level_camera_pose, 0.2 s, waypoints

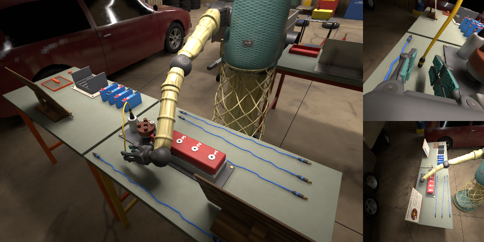R -289 751 694, -77 40 49, 56 7 82, 40. Camera 815, -2 63 78, 100 4 0
R428688423423540549556507582040

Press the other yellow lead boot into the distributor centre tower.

R428688423423540549556507583040
